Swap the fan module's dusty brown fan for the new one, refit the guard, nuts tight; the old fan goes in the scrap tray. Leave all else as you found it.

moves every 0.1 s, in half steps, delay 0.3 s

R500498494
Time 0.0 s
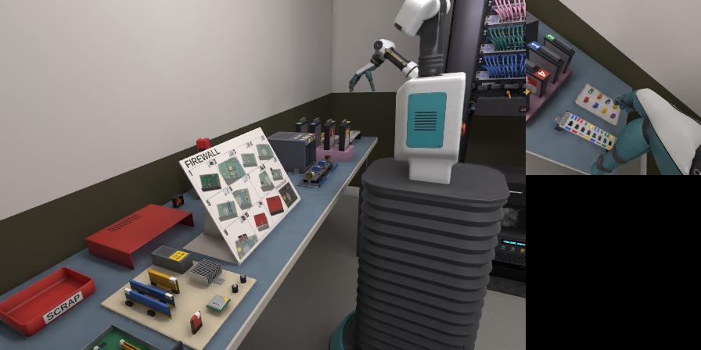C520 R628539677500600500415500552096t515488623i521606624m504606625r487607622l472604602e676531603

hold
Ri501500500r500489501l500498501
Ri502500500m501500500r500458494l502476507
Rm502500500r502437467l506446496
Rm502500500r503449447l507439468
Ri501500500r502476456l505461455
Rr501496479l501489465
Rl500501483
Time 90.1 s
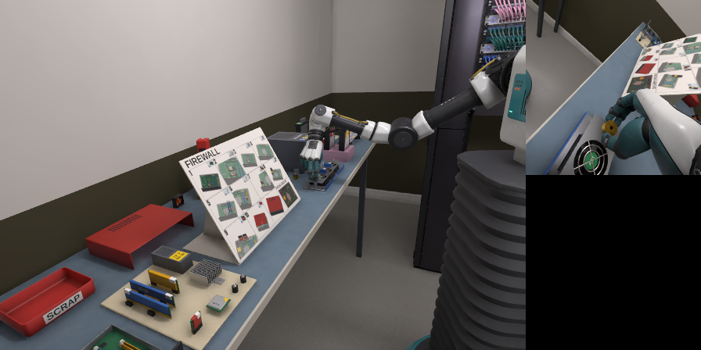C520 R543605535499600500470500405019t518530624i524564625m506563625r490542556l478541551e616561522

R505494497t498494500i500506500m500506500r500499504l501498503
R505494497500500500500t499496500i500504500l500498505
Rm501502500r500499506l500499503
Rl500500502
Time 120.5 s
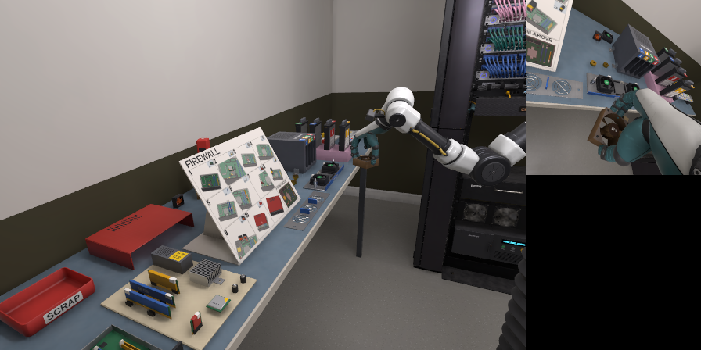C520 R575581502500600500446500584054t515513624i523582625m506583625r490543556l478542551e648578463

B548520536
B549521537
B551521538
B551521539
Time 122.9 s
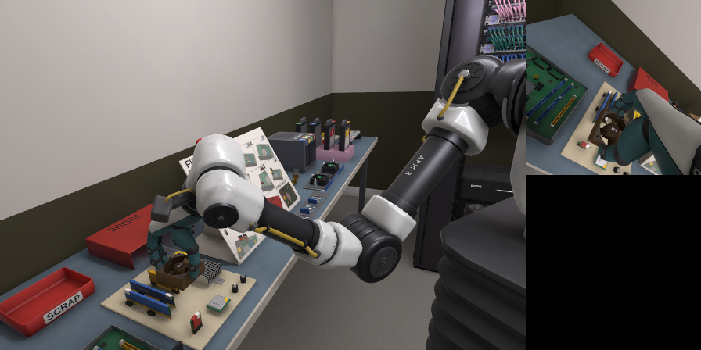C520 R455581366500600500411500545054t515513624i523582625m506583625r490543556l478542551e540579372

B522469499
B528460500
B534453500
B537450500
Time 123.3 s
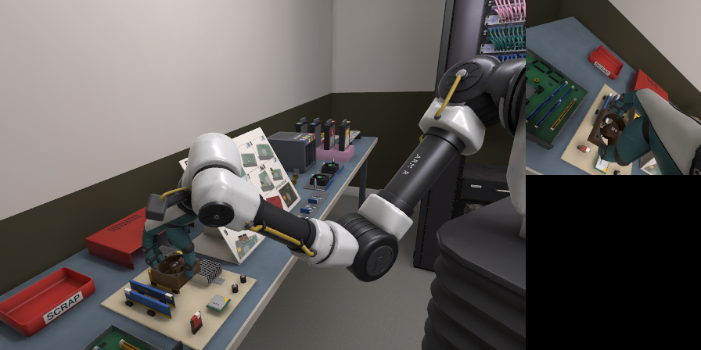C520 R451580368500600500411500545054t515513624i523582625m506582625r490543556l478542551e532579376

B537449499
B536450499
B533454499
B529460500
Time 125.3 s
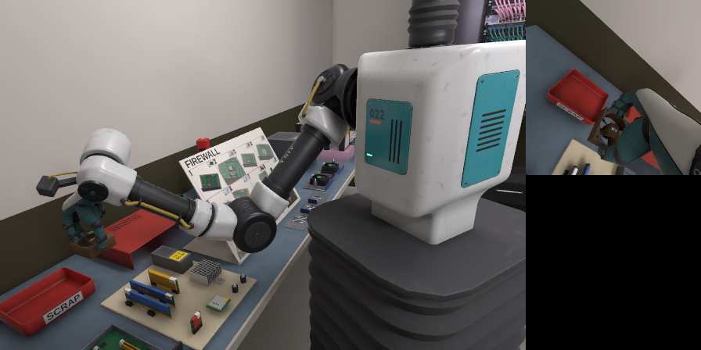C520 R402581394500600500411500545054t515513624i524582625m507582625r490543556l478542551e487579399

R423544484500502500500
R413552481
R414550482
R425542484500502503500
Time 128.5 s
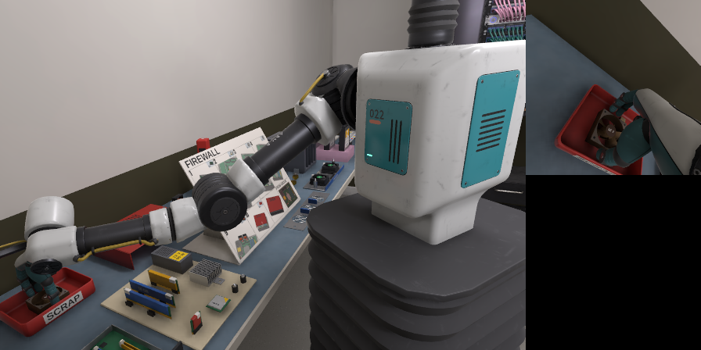C520 R373605388500600501412500547066t515506625i524587626m507587625r490541562l478540556e474562394

R529370513521472495500r500500502l501500502
R531368514524470494500r500500502
R531368514524470494500
R533370514524472494500r500499501l500499501
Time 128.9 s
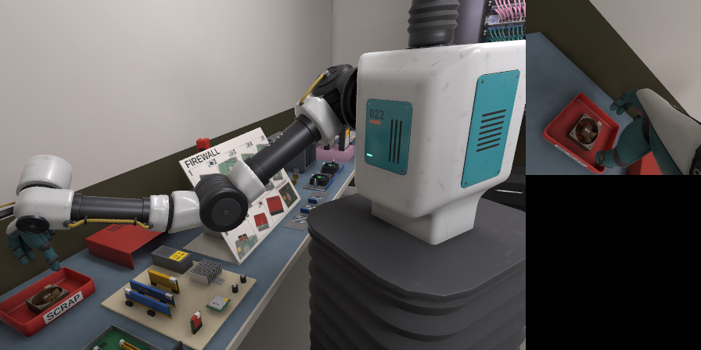C520 R377582390501599512406497533072t515503625i524590626m507590625r490541564l478540558e473562394

R532374512524472494500
R532376512524472494500
R528394511519476493500
R523416510515480495500
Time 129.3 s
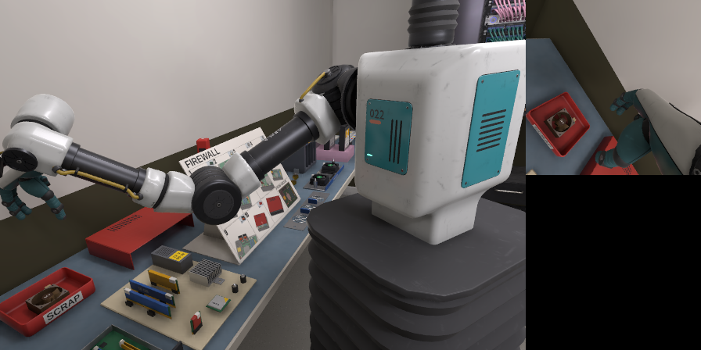C520 R383556394500596528401497512072t515503625i524590626m507590625r490540566l479539560e470555392

R516442506511486497500
R510462504507492498500
R507478501503496500500
R506490500
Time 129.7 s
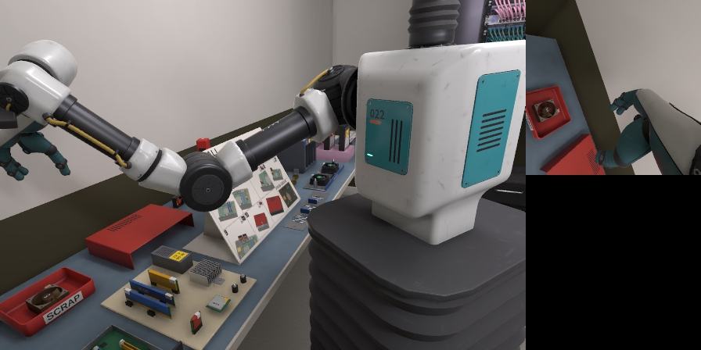C520 R387539397499592539400500498072t515503625i524590626m507590625r490540566l478539560e467548390

hold
hold
B499499499
B497496496
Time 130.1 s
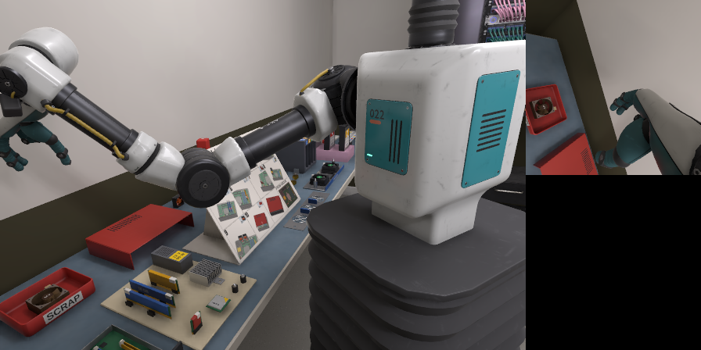C520 R388536397498591540400500496072t515503625i524590626m507590625r490540566l478539560e467547390

B494492491
B490488486
B486484482
B482481478
B479478474
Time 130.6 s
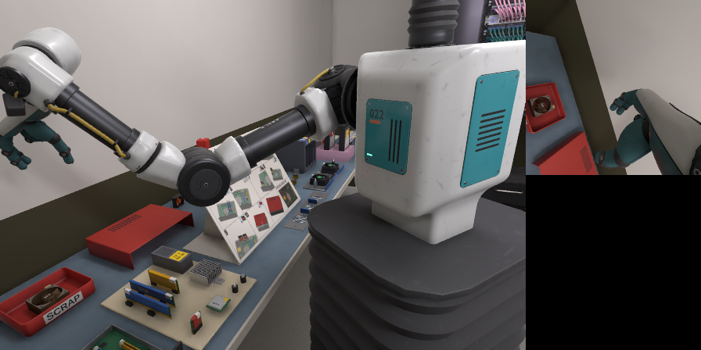C520 R388536402499591541400500498072t515503625i524590626m507590625r490540566l478539560e468547396

B477474470
B474471466
B471469463
B470468461
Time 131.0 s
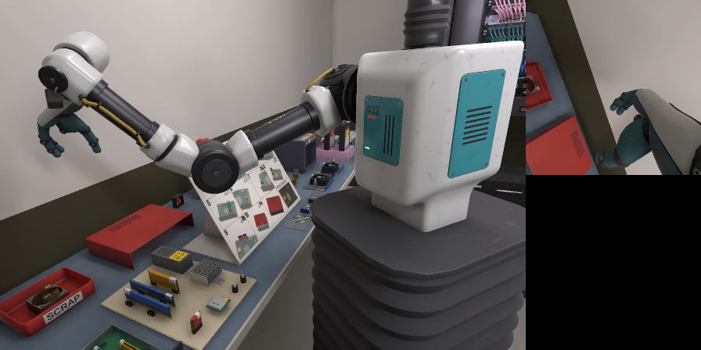C520 R394536426502591540400500505072t515503625i524590626m507590625r490540566l478539560e473547416

B468465459
B466463456
B465463455
B465463455
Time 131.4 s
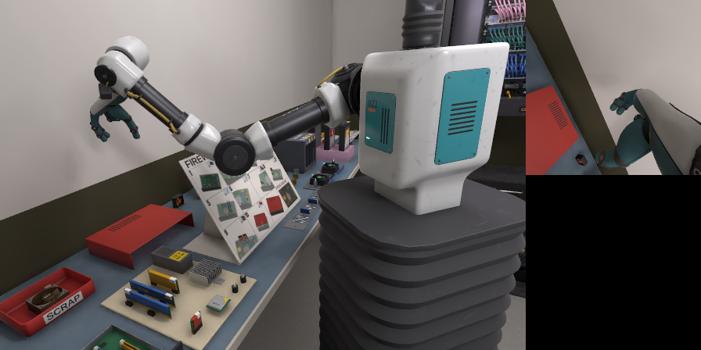C520 R405536462506592540401500516072t515503625i524590626m507590625r490540566l478539560e483547443

B465462455
B465462456
B466464457
B467465458
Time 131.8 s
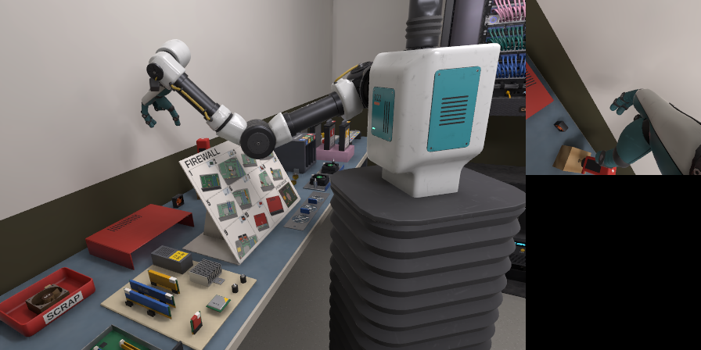C520 R424536502511592539404500529072t515503625i524590626m507590625r490540566l478539560e499547474

B469467460
B472469463
B474471466
B476473468
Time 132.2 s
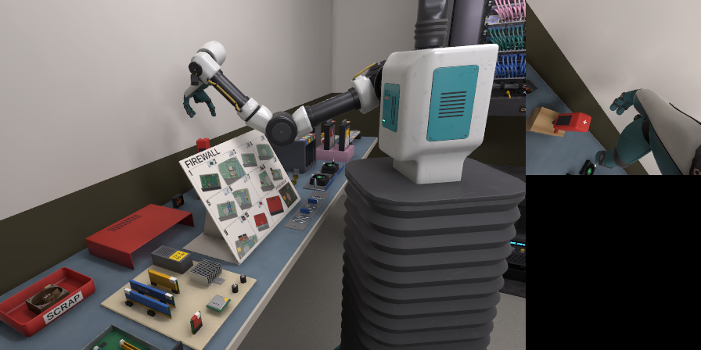C520 R448536539516592537409500541072t515503625i524590626m507590625r490540566l478539560e518547501

B479477473
B482480477
B485484481
B489488485
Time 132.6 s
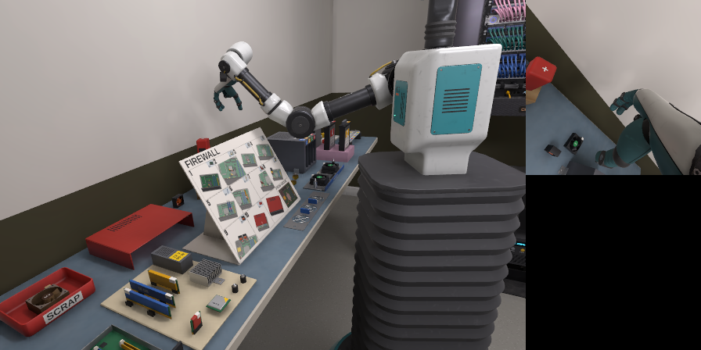C520 R469536565520592535413500549072t515503625i524590626m507590625r490540566l478539560e533547519

B493491490
B496495494
hold
hold
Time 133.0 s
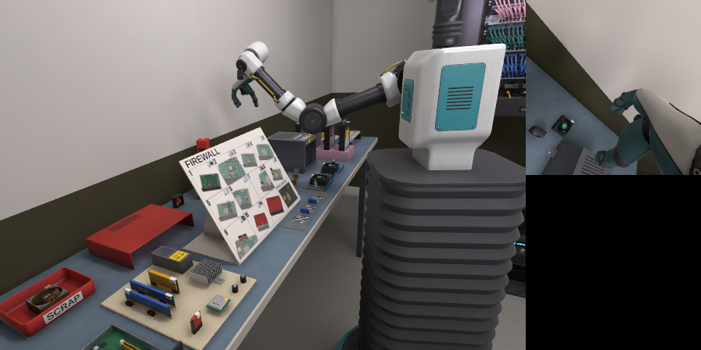C520 R481536578521592534416500554072t515503625i524590626m507590625r490540566l478539560e542547527

hold
hold
hold
R503516505499500501500
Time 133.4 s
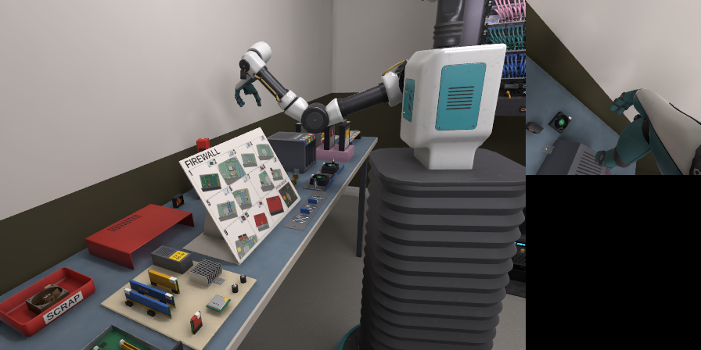C520 R482536579522591534416500554072t515503625i524590626m507590625r490540566l478539560e543547528

R499542510
R495580517496500502500
R493606526495500503500
R492626533493502505500
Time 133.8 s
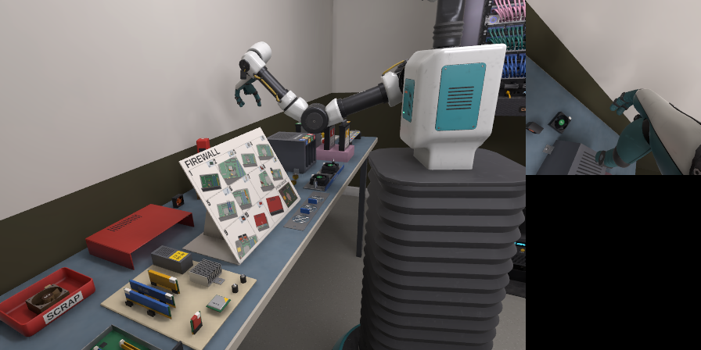C520 R482539580521592533416500555072t515503625i524590626m507590625r490540566l478539560e544549529

R493632534493502505500
R493634534493500505500
R492634533495500506500
R493634532495500506500
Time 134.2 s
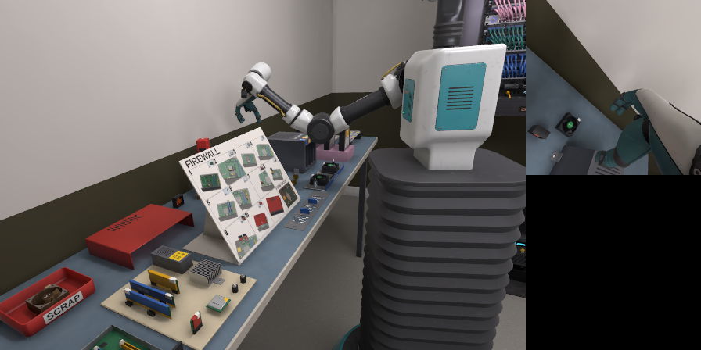C520 R480562586520593530417500555072t515503625i524590626m507591625r490540566l478539560e552561533

R493628529495500506500
R494606524496500504500
R497580519497500503500
R499550510
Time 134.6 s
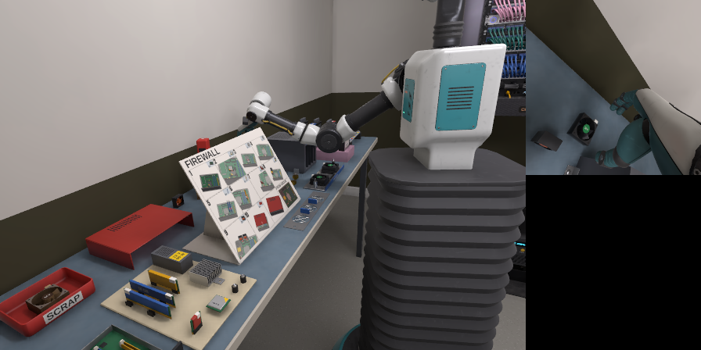C520 R479590593517595525417500555072t515503625i524590626m507591625r490540566l478539560e560569537

R501528501499500501500
R500510497
hold
hold
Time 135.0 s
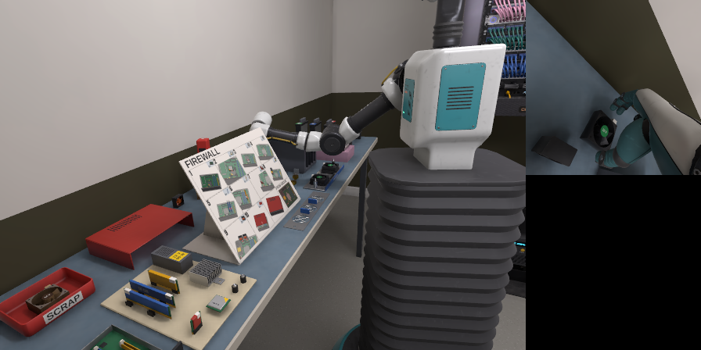C520 R478606597516596523417500555072t515503625i524590626m507591625r490540566l478539560e562570538

R503496497
hold
R503502497501502501500
R500514497
R500522497500502500500t500511500i500489500m499488500
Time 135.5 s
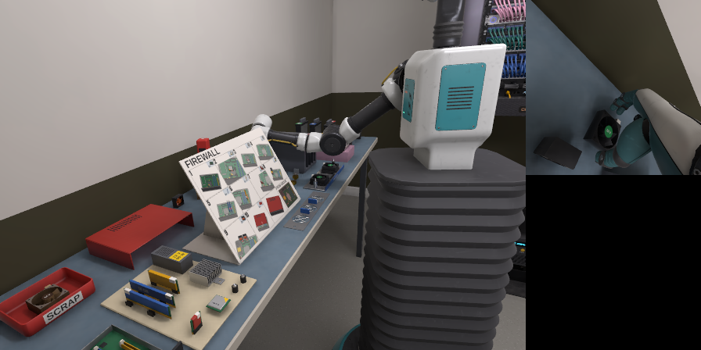C520 R477607597515596523417500555072t515503625i524590626m507591625r490540566l478539560e562570538

R501518499500502500500
R501510499t500501500i500501500m500499500
Rt500506500i500499500m500499500r500500499l500500499
Rt501516498i499494499m500494498r500500497l501500497
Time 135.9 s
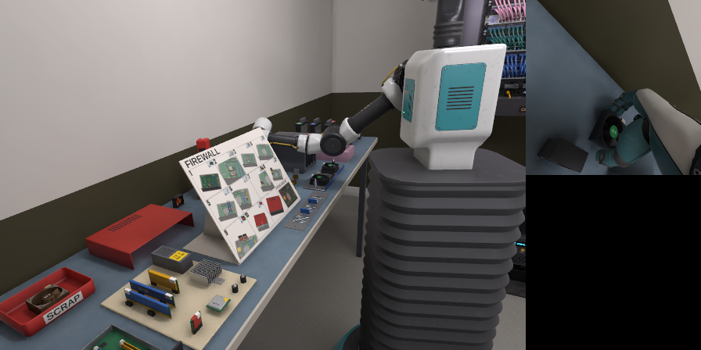C520 R477611597515596523418500557057t515510625i524582626m506582626r490540566l478539560e561570537

Rt501524497i499488499m500488498
Rr500500497l501501497
Rt501523496i499487499m500486498r500500497l501501497
Rr500500497
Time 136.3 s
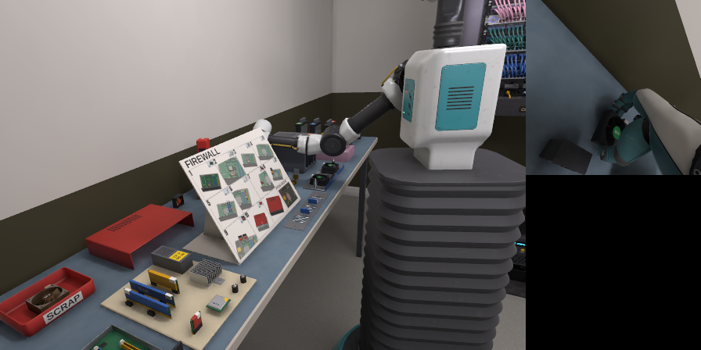C520 R477612597516596523418500557055t515513624i524583625m506583625r490540564l479539558e561571537

R501492499r500500497l500500498
R501478499r500500497l500500498
R500460497
R490436491501496501500t501524496r500501498l500501498
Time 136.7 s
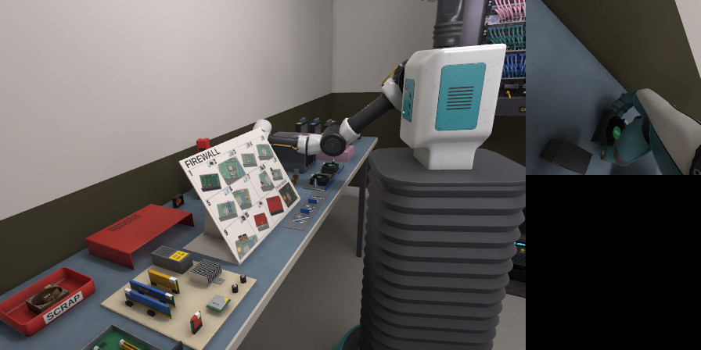C520 R477612597516596523418500557054t515512624i524582625m506582626r490540560l479540555e561571537

R481418483500494500500
R486402474500492500500
R502396467500490500500r499501499l500501499
R530396460500488500500
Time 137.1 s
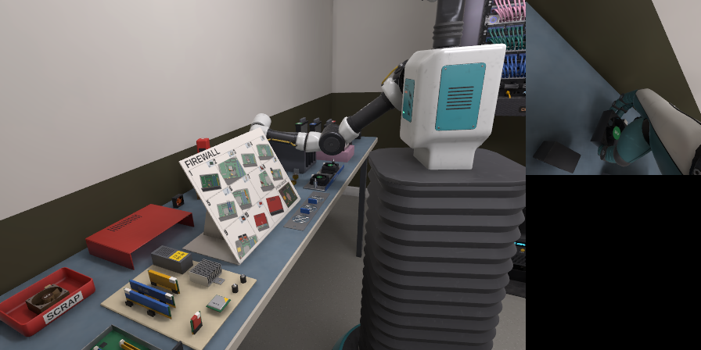C520 R475601595515596523417499555054t515512624i524582625m506582626r490541558l479540552e559568537

R553402456500490500500
R573412458500492500500r500501499
R581424460500492500500
R573442469500494497500
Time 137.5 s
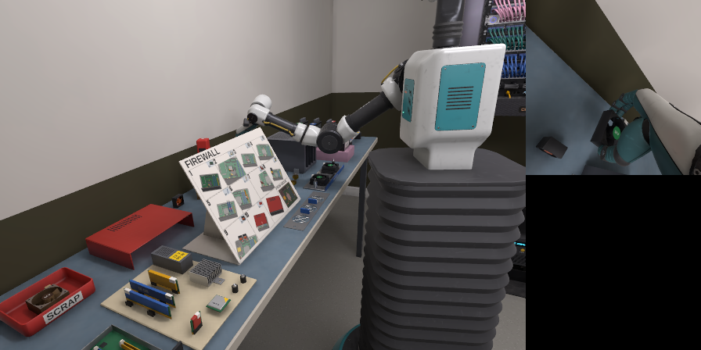C520 R479581588512596524413499549054t515512624i524582625m506582626r490541557l478541551e560569537

R557460476500496497500
R539476484
R525484490499498499500
R512490495
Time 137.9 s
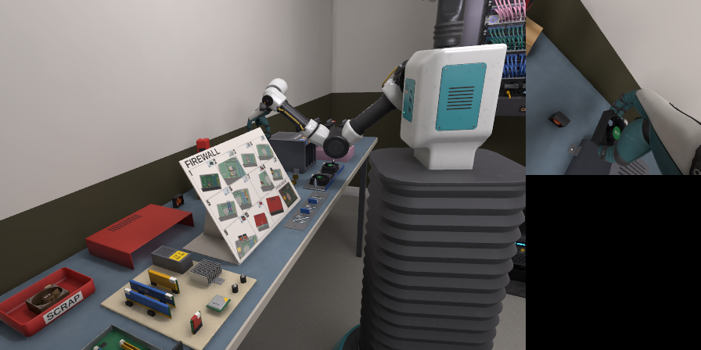C520 R493569582511596525411499545054t515512624i524582625m506582626r490542556l478541551e565574538

R505494497
hold
hold
B497501500
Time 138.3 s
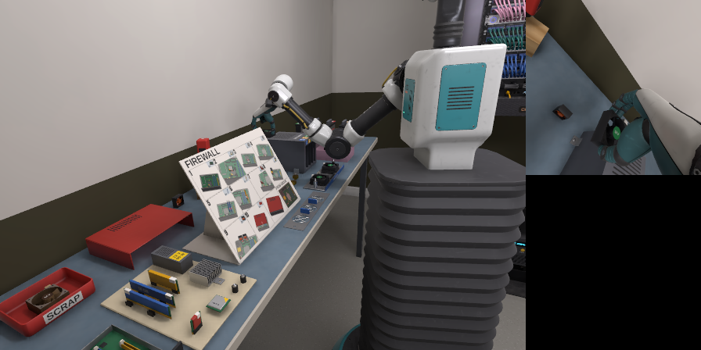C520 R496568581512596525410500544054t515512624i524582625m506582626r490542556l478541551e566574539

B488503500
B475505500
B462508499
B451510499
R511492494501500501500 B444512499
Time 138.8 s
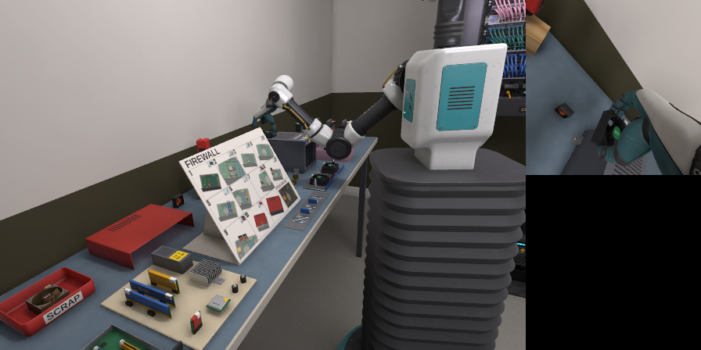C520 R499568580512596524410500544054t515512624i524582625m506582626r490542556l478541551e571574537

B439512499
B438513499
B438513499
B444512499
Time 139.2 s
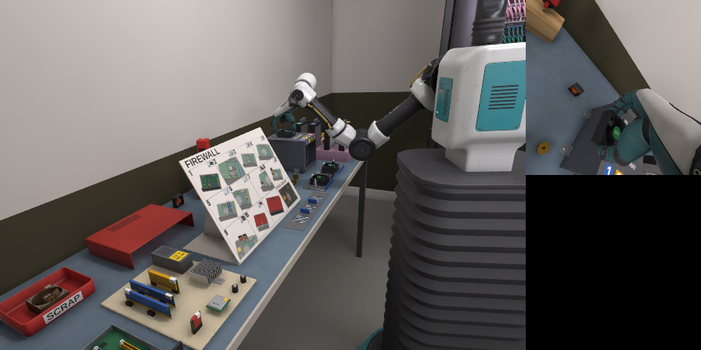C520 R524567571511596525410499545054t515512624i524582625m506582626r490542556l478541551e593575529

B450510499
B460509499
B471506499
B485503500
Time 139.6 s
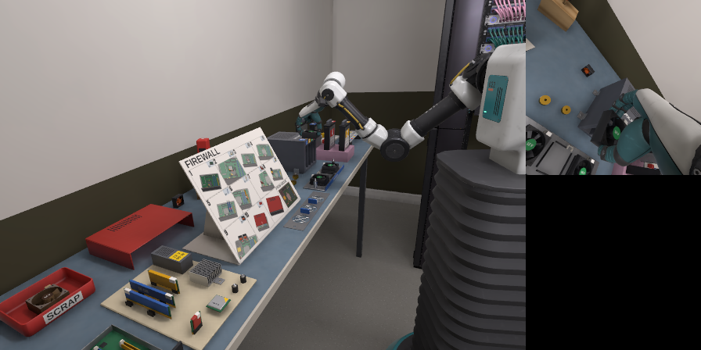C520 R547567563512596525411499545054t515512624i524582625m506582626r490542556l478541551e617574520

hold
hold
hold
hold
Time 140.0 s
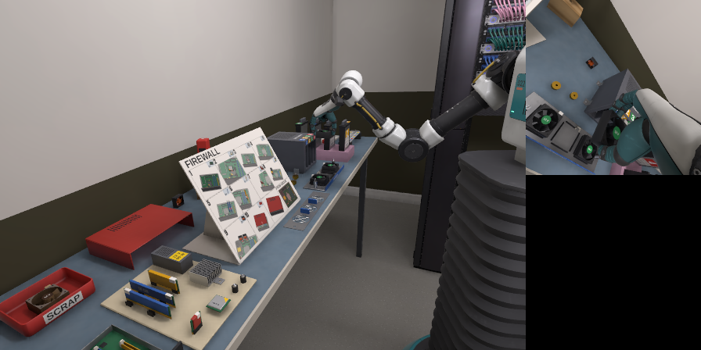C520 R556567560511596525411499545054t515512624i524582625m506582626r490542556l478541551e624574518

hold
hold
hold
hold
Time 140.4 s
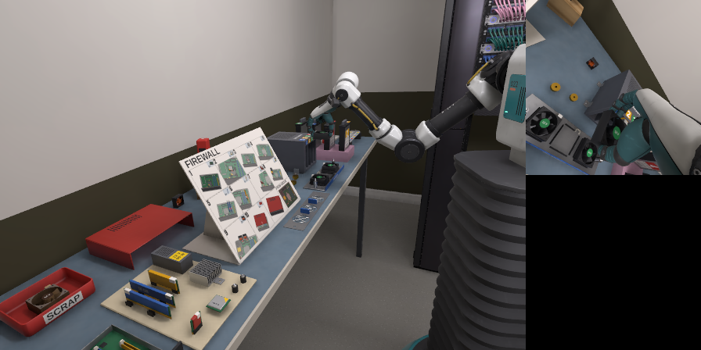C520 R554568560512596525411499545054t515512624i524582625m506582626r490542556l478541551e624574518

R499496499
hold
R503498497
R505516497
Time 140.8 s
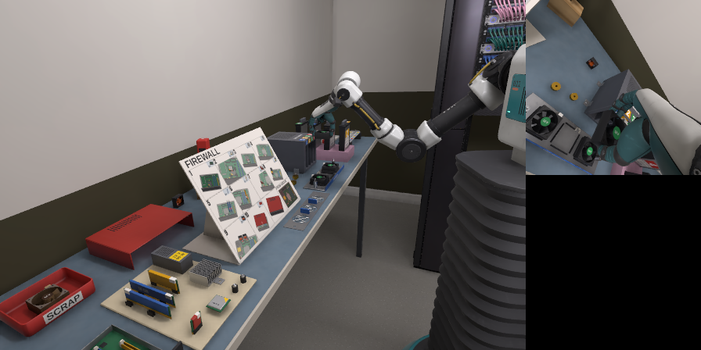C520 R554568560512596525411499545054t515512624i524582625m506582626r490542556l478541551e624574518

R504538498
R506572500
R506598500500502500500
R507616498
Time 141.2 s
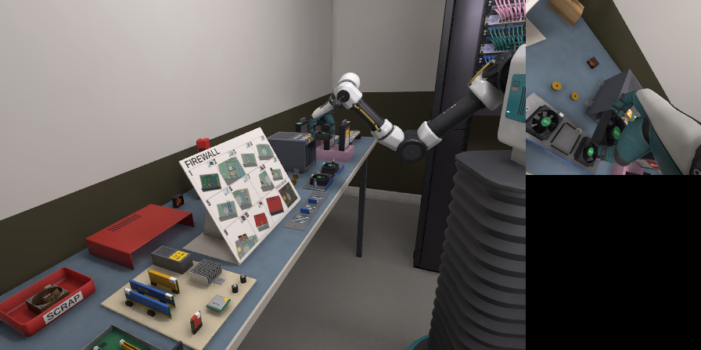C520 R555572560512596525411499545054t515512624i524582625m506582626r490542556l478541551e627576517

R507616498
R507598498
R505572497
R503546497
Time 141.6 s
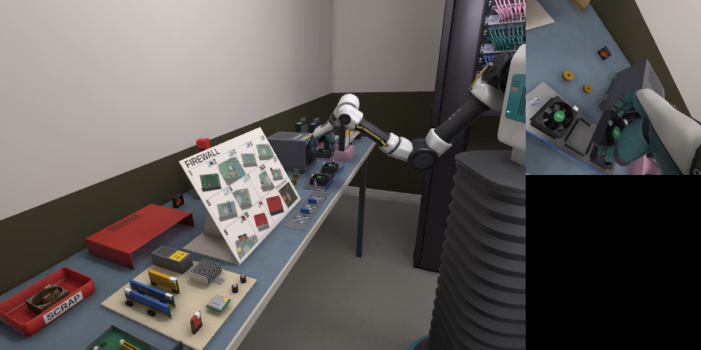C520 R556594561512596525411500546054t515512624i524582625m506582626r490542556l478541551e637585515

R500524497
R501510499
hold
hold
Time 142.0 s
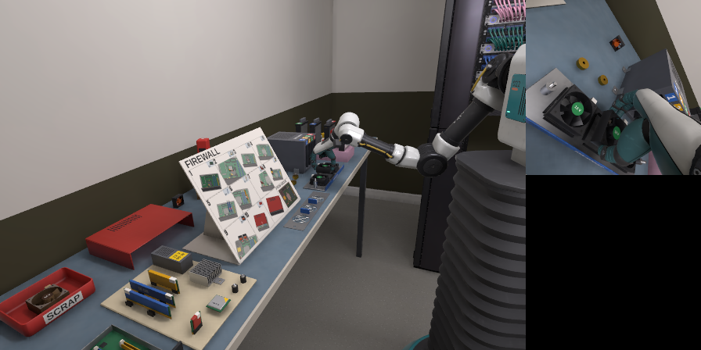C520 R556606561512596525411500546054t515512624i524582625m506582626r490542556l478541551e642588513

hold
R501496496500502500500
hold
R501500499
R503504500
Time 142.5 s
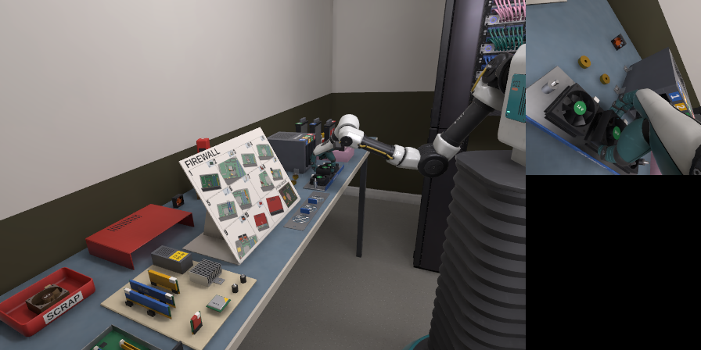C520 R556607561512596525411500546054t515512624i524582625m506582626r490542556l478541551e642588513

R503506500
R501506499
R500506497
R501506496
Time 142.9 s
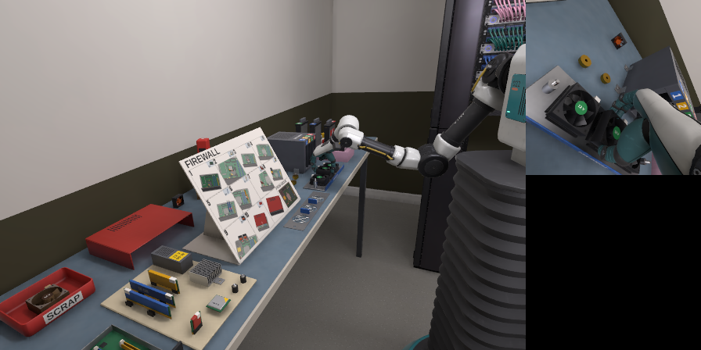C520 R556608561512596524411500546054t515512624i524582625m506582626r490542556l478541551e642588513

R503506497
R503506497
R500506497
R500502497
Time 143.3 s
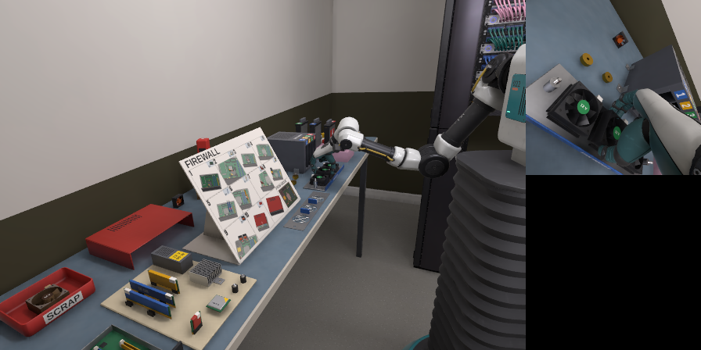C520 R556609561512596525411499546054t514512624i523582625m506582626r490542556l478541551e643588513

R500500497
R501502496
hold
hold
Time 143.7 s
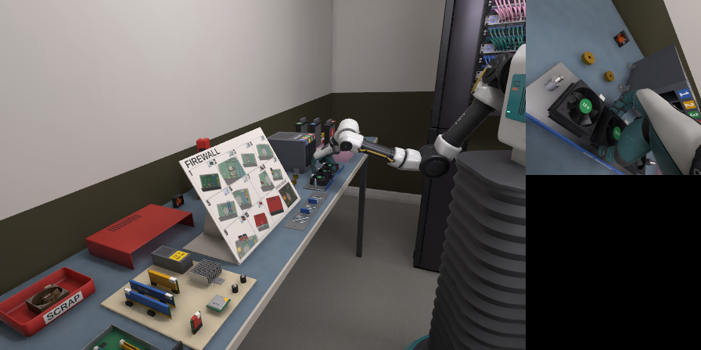C520 R556611561512596525411499546054t514512624i523581625m506582626r490542556l478541551e643588512

R501496499500500500500t504524496i500489499m499487497r500501499
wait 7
Rt502517498i500492499m500491498
R501498496t501505500i500498500m500497500
R501500496t500499500i500501500m500501500
Rt500497500i500503500m500503500
Rt500495500i500505500m500505500r500500501
R501500499t501493500i500508500m500508500r500499502l500499504
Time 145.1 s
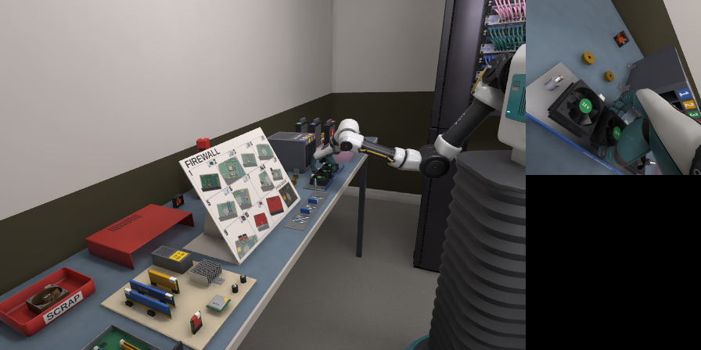C520 R556611561512596525411499546056t514511625i524582625m506582626r490543556l478541551e643588512

Ri500505500m500505500r500498506l500499503
Rt501494500r500499504l501498506
Rt501493500l501499504
R504496498r500498503l501499504
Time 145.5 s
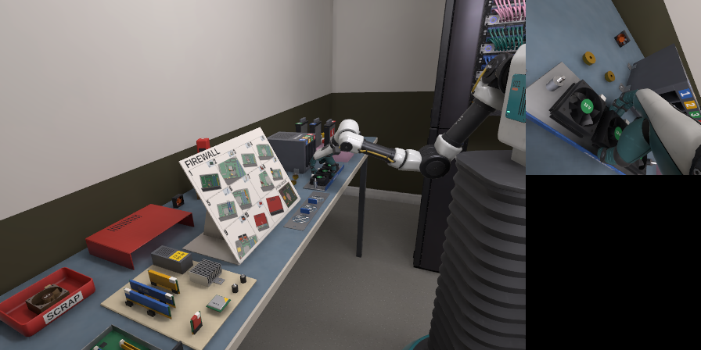C520 R556611561512596525411499546066t514508625i524589626m506589626r490542557l478541553e643588512

R505492497t502492499r500498503l500500502
R504474496r500499503l500500502
R503456494499498499500t501483498i500507500m500507500r500500502
R499446489499486499500t500481498i499510501m500512500
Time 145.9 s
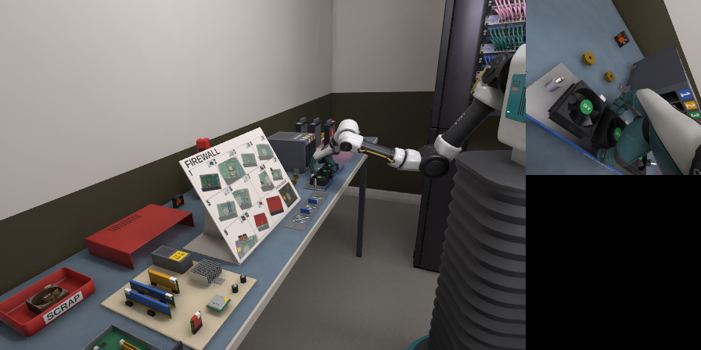C520 R556611561512596525411499546067t515507625i524590626m506590626r490540562l479539558e643588512

R496452480496472499500t499491499r500501502
R489466464490448496500t499499500i500505499
R485474451486430495500t500503501i500502499
R480482439484418494500
